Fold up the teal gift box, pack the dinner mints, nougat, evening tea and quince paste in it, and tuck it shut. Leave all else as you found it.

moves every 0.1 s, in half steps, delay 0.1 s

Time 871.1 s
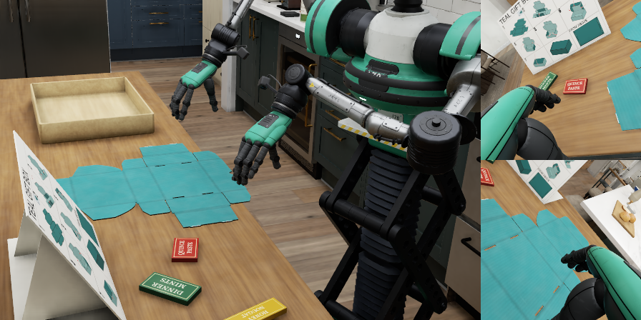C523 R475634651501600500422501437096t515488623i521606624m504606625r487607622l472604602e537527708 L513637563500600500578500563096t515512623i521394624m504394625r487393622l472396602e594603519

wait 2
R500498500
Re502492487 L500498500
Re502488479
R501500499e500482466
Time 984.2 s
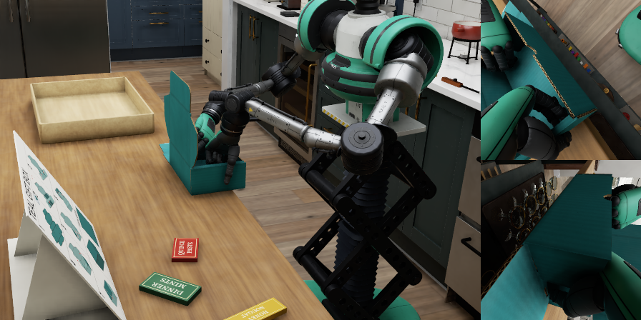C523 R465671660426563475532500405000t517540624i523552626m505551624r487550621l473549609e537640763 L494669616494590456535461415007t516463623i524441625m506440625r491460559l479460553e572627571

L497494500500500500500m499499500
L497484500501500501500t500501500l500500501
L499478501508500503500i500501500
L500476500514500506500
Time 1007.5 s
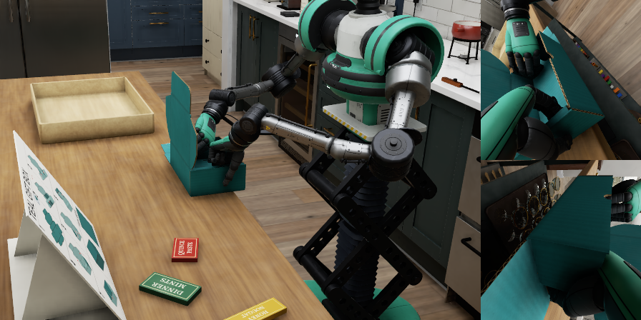C523 R465671660427564477531502405000t517540624i521552626m503552624r487551621l470550609e536641762 L494667615477597487538497407011t515467624i523441625m507440624r490458553l478460555e587629565

hold
hold
hold
hold
hold
hold
hold
hold
hold
hold
hold
hold
hold
hold
Rt506531484m501494497l499498500
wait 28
Rt506530485r500498499
hold
hold
hold
hold
hold
hold
hold
hold
hold
hold
hold
hold
hold
hold
Rm501495497
hold
hold
hold
hold
hold
hold
hold
hold
hold
hold
hold
hold
hold
hold
hold
hold
hold
hold
hold
hold
hold
hold
hold
hold
Rt506529486i498481491m500495498l500497499
hold
hold
hold
hold
hold
hold
hold
hold
hold
hold
hold
hold
hold
hold
hold
hold
hold
hold
hold
Rt507529486i497482492m500496499r501497499
hold
Ri497483492
Rt505529486i496486494r500497498
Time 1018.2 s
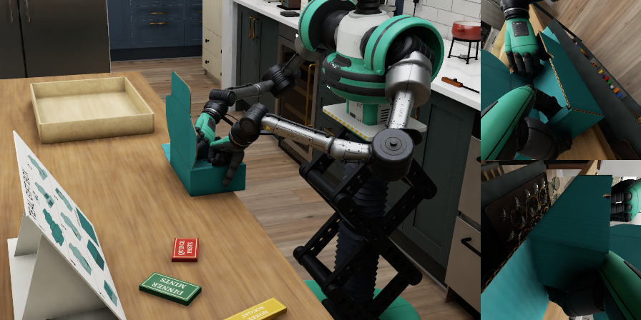C523 R465671660426564477531502405000t518539624i524551626m503552625r487551621l471550610e536641762 L494667615477597487538497407011t515467624i523441625m507440624r490458553l478460555e587629565

Ri497483492
Ri498480491m501496498
Ri497482492r501498499
Ri498481491
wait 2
Rm500495497
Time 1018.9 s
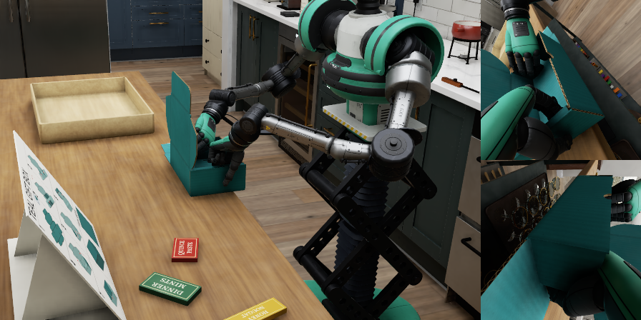C523 R465671660427564477531502405000t517540624i522552626m503552625r487552621l471550610e536641762 L494667615477597487538497407011t515467624i523441625m507440624r490458553l478460555e587629565

hold
L506548489t501490497i500502499m499503499r500501508
L506540489t502479493i499508497m499508497r500501507
L504532490t504469486i498513495m499513494r500500505l501499499
L503522492t505468485i498511496r500500504l501499498
L503512492t505468485i498511496m499511495r500500503
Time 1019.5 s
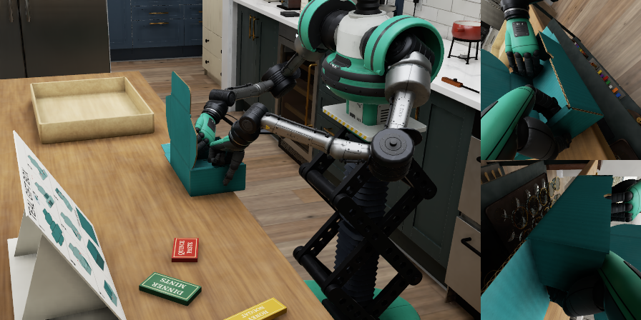C523 R465671660427564477531502405000t517540624i522552626m503552624r487551621l471550610e537641762 L494667615479597487538496407004t514464623i523445623m506444623r490457554l479459554e587628565

R497510500499500499500 L501504493r500500502l500500498
R497506500500500497500 L501500493i498512495m500512494l500500498
R497504500500500497500 Lm500513493r500500501
R497500500500500497500 L500500494l500499498
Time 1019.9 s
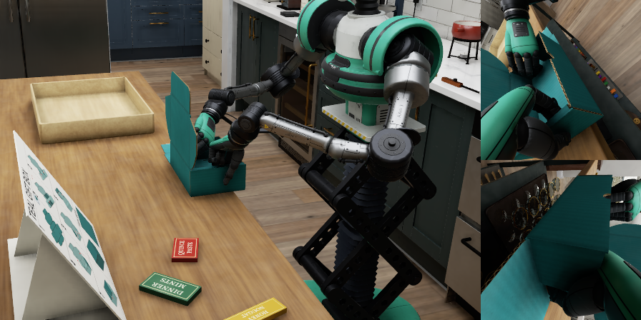C523 R465671660428565477531502405000t517540624i522552626m503552624r487551621l471550610e536641762 L494667614480597487538496407004t514463624i522444624m506444624r490456555l478459552e587628565

R497498500500500497500
R497498500500500497500
hold
R499500501
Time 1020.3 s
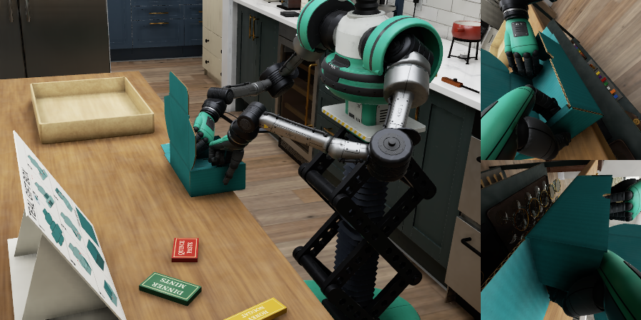C523 R465670660429567478532502405000t518540624i522552626m503552625r487551621l471550610e535640762 L494666614481597488538496407004t514463624i522444624m505444624r490456555l478458551e586628565

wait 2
Rt503517493i499488495m500497499r500499499l499498499 Lt504474488i499509496m501510495
Rt500503499i500498499m500499500r500499500l500499500 Lt503480491i499507497m501507496
Rt500499500i499501500m500501500r500501500l500501500 Lt502484494i500504498m501505497
R499500501t500499500i499502500m500502500r500502500l500502500 Lt502487495i500503499m500504498
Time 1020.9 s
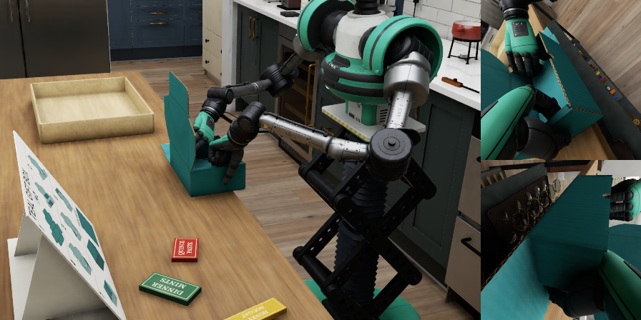C523 R465670660429567478532502405000t517538625i522553626m503553625r487552621l471550610e535640762 L494666614481597488538496407005t514463624i523444624m506443624r490456555l478458551e586628565

Rt500499500i500502500m500502500r500502500 Lt501489496i500503499
Rt500499500i500503500m500503500r500503500l500502500 Lt501490497i499502499m500503499
Rt500494500i500509500m500507500r500508500l500510500 Lt501491497
Rt499488499i500512499m500511500r500512500l500517499 Lt501492497m500502499
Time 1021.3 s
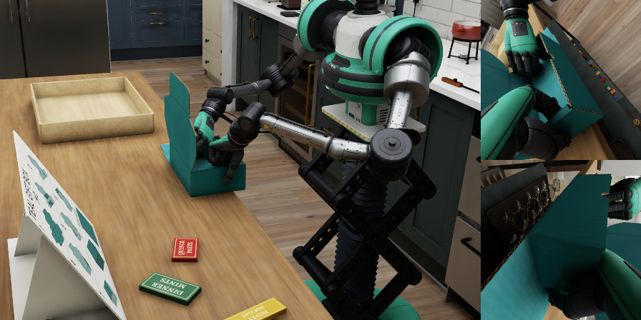C523 R465670660429567478532502405007t517535625i522557626m503557625r487557621l471555610e535640762 L494666614481597488538496408006t514464624i523443624m506443624r490456555l478458551e587628565

Rt498491499m501509500r500510501l500511500 Li500501500
Rt498496500i499505500l501507500 Lt501492498
Lt501493498
Lt501492498i500502499
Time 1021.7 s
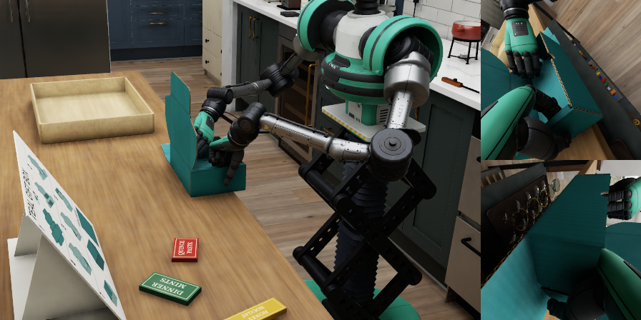C523 R465670660429567478532502405025t515526624i521567625m504566625r487567622l472568610e535640762 L494666614481598488538497408006t514464624i523443624m507443624r490456555l478458551e587628565

R500494500t500496500i500504500m500505500r500505500l500505500
R504482501l500505500
R510464504 Li500502500
R517444509t500493500i500506500m500507500r500506500l500507500
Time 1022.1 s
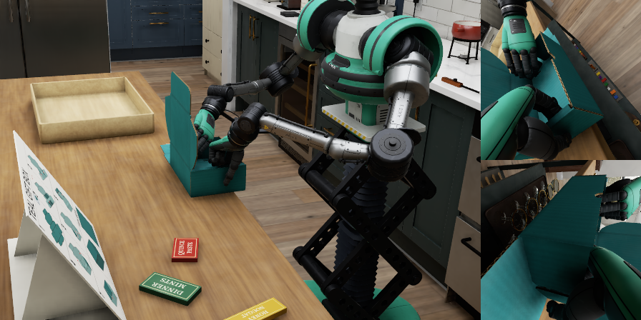C523 R465668660429567477532502405032t515523624i521570626m504570625r487571622l472573610e535640763 L494666614481598489538497408006t514464624i523443624m507443624r490456555l478458551e587628565

R521430513t500489500i500511500m500511500r500511500l500511500
R522428514500502497500t500488500i500512500m500512500r500512500l500512500
R518436521497504491500t500499500i500501500m500501500r500501500l500500499
R511454531495508483500t500497500i500502500m500502500r500502500l500501499 Lt502492498
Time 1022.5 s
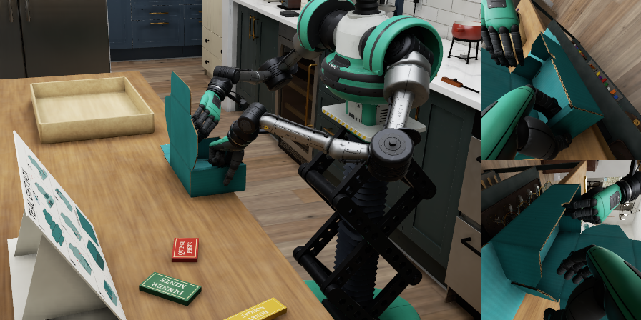C523 R470653663430568478531501405055t515512624i521582626m504582625r487582622l472585610e534636767 L494667614481598489538497408006t514464624i523444625m507443624r490456555l478458551e587628565

R505472540493512476500t500493500i500507500m500507500r500507500l500507499e508484523
R501486547492516469500t500486500i500514500m500514500r500514500l500513498
R497494551490518465500t500484500i500516500m500516500r500516500l500513496
R494498551489518463500t500483499i500516499m500517500r501513500l500512494
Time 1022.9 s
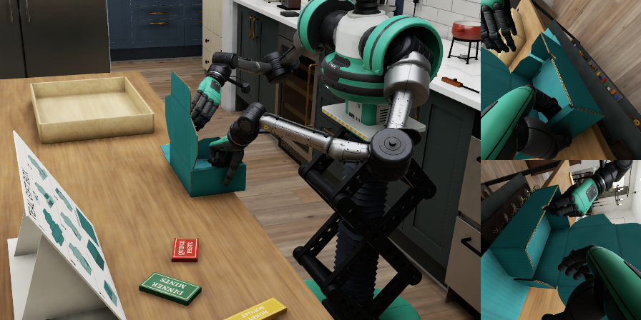C523 R471648672442579480521491403073t515503625i521592626m504591625r487592622l472593608e535632772 L494667614481598489538497408006t515464624i523443625m507443624r490456555l478458551e587628565

R495498552489518463500t500488498i500511498m500512500r500512499l500508496
R495498552489518463500l499506497
R497498551489518463500
R495500549490518465500
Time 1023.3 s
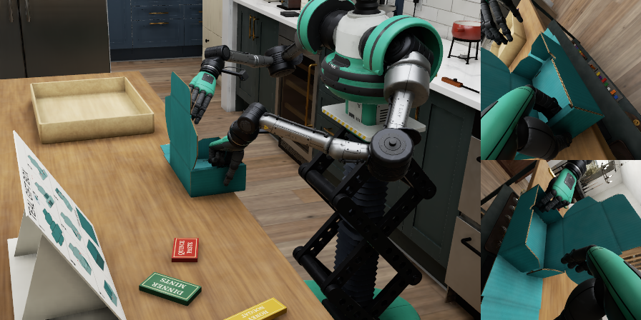C523 R471648684463591479503479402096t515489623i521605624m504606625r487606621l472603603e538627778 L494667614481598489538497408006t515464624i523443625m507443624r490456555l478458551e587628565

R497500545493516467500
R497498534495512474500
R498498521496508484500
R498500510
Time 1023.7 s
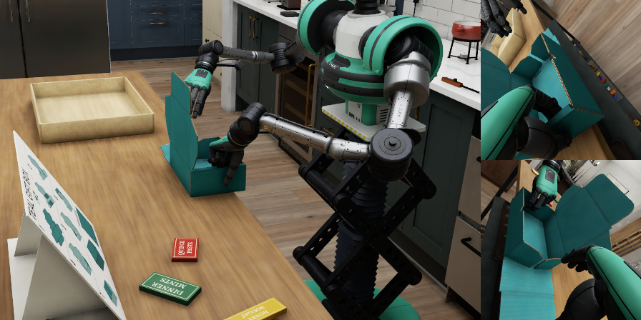C523 R471648692482595477487474404096t515488623i521605624m504606625r487606621l472604602e541625781 L494667614481598489538497408006t515464624i523443625m507443624r490456555l478458551e587628565

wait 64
Lt502493498i499503499
hold
hold
hold
hold
hold
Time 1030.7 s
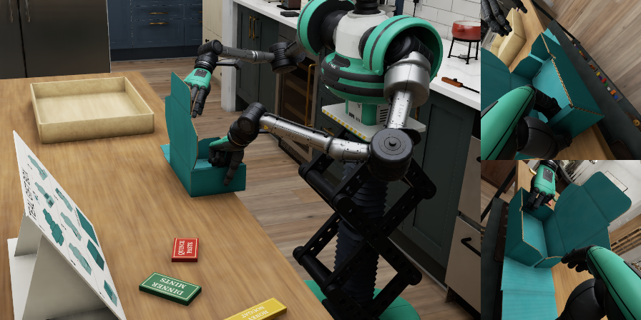C523 R471648693482596477487474404096t515488623i521605624m504606625r487606621l472604602e541625782 L494667614481598489538497408006t515464624i523444624m507443624r490456555l478458551e587628565

hold
hold
hold
hold
hold
hold
hold
hold
hold
hold
hold
hold
hold
hold
hold
hold
hold
hold
hold
hold
hold
hold
hold
hold
hold
hold
Lt501493498i500502499
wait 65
L500498500
L501496499t501495499i500501500m499502500l501500501
Lr500501501
L500496497t500496499i500501500m500501500r500501502l501501502
Lt500497499i500501500r500501502
Lr500501502l501501502
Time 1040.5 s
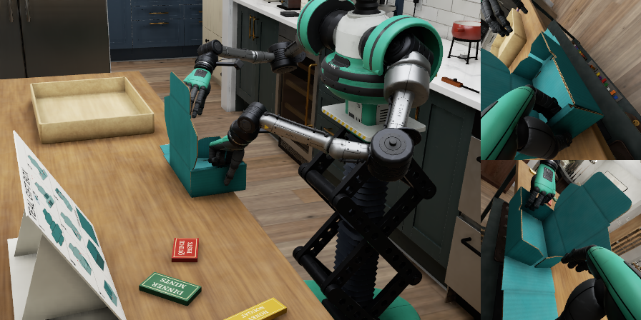C523 R471648693482596477487474404096t515488623i521605624m504606625r487606621l472604602e541625782 L494666613481598489538497408007t515464625i523443625m506442625r490457557l478459552e587628565

L500498500t500496499m500503499r500501502
Lr500501502l500500502
Lm500502499
Lr500500502l500500501
hold
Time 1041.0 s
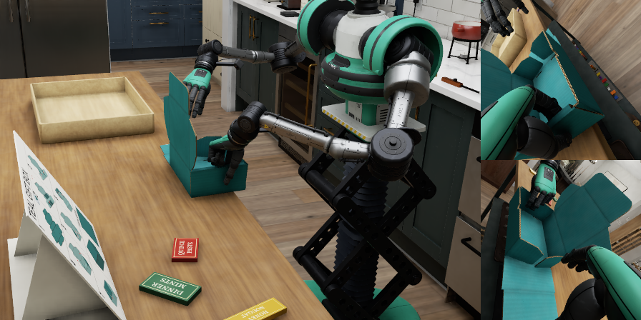C523 R471648693482596477487474404096t515488623i521605624m504606625r487606621l472604602e541625782 L494666613481598489538497408007t515464625i523443625m507442625r490459559l478459555e587628565

hold
hold
hold
Ll501501501
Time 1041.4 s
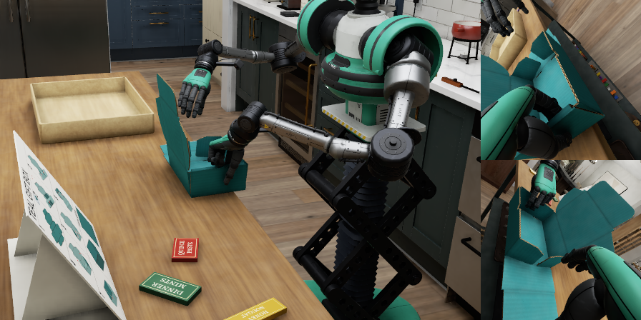C523 R471648693482596477487474404096t515488623i521605624m504606625r487606621l472604602e541625782 L494666613481598489538497408007t515464625i523443625m507442625r490458560l479460556e587628565

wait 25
L500504500
L500508500t501493498i499504499m499505498l500499499
L500512500t501492498r500500499l500499498
L501518499t501491497r500499498
